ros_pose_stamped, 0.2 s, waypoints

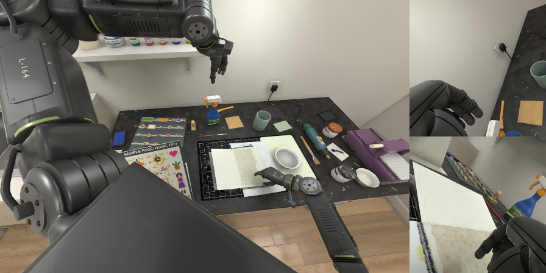R 440 -79 35, 0 30 -95, 18 94 30, 29, tips 12 11 105, 12 68 106, 5 36 62, -8 34 56, -18 33 50. L 517 233 433, 0 0 -100, -100 0 0, 49, tips 13 -9 105, 18 -71 106, 3 -70 105, -10 -71 102, -23 -73 92. Base. Head 31 54. Camera 115 39 695, 49 30 -81, 52 -85 0
right_pose: {position: {x: 0.4400, y: -0.0789, z: 0.0346}, orientation: {x: -0.089, y: -0.984, z: -0.151, w: 0.015}}
right_gripper: {position: 0.0287}
right_thumb: {thumb_x: 0.0123, thumb_y: 0.0108, thumb_z: 0.1046}
right_index: {index_x: 0.0124, index_y: 0.0678, index_z: 0.1056}
right_middle: {middle_x: 0.0053, middle_y: 0.0365, middle_z: 0.0623}
right_ring: {ring_x: -0.0085, ring_y: 0.0338, ring_z: 0.0556}
right_little: {little_x: -0.0181, little_y: 0.0328, little_z: 0.0503}
left_pose: {position: {x: 0.5170, y: 0.2327, z: 0.4326}, orientation: {x: 0.707, y: -0.707, z: -0.001, w: 0.001}}
left_gripper: {position: 0.0495}
left_thumb: {thumb_x: 0.0130, thumb_y: -0.0086, thumb_z: 0.1047}
left_index: {index_x: 0.0176, index_y: -0.0708, index_z: 0.1056}
left_middle: {middle_x: 0.0035, middle_y: -0.0705, middle_z: 0.1053}
left_ring: {ring_x: -0.0104, ring_y: -0.0713, ring_z: 0.1022}
left_little: {little_x: -0.0231, little_y: -0.0730, little_z: 0.0920}
base: {forward: 0.0000, left: 0.0000, turn_left: 0.000}
head: {pan: 0.549, tilt: 0.950}

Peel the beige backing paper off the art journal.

right_pose: {position: {x: 0.4401, y: -0.0791, z: 0.0320}, orientation: {x: -0.090, y: -0.984, z: -0.151, w: 0.014}}
right_gripper: {position: 0.0284}
right_thumb: {thumb_x: 0.0122, thumb_y: 0.0111, thumb_z: 0.1050}
right_index: {index_x: 0.0124, index_y: 0.0680, index_z: 0.1056}
right_middle: {middle_x: 0.0053, middle_y: 0.0365, middle_z: 0.0624}
right_little: {little_x: -0.0172, little_y: 0.0325, little_z: 0.0502}
left_pose: {position: {x: 0.5169, y: 0.2326, z: 0.4327}, orientation: {x: 0.707, y: -0.707, z: -0.001, w: 0.001}}
left_gripper: {position: 0.0499}
left_thumb: {thumb_x: 0.0129, thumb_y: -0.0077, thumb_z: 0.1046}
left_index: {index_x: 0.0176, index_y: -0.0709, index_z: 0.1056}
left_middle: {middle_x: 0.0034, middle_y: -0.0703, middle_z: 0.1053}
left_ring: {ring_x: -0.0104, ring_y: -0.0712, ring_z: 0.1022}
left_little: {little_x: -0.0233, little_y: -0.0728, little_z: 0.0921}
base: {forward: -0.0001, left: 0.0000, turn_left: 0.000}
head: {pan: 0.548, tilt: 0.949}
